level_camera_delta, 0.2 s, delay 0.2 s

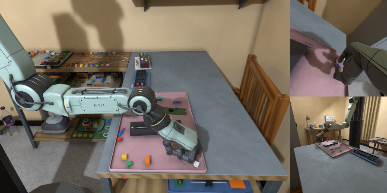R 110 542 479, 2 100 0, 97 -2 -25, 5, tips 22 39 129, 24 74 131, 8 52 90, -14 48 80. Camera 1359, -2 52 85, 100 3 0

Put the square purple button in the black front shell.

R500506500500501500496t500504500i500496500m500500500r500500500
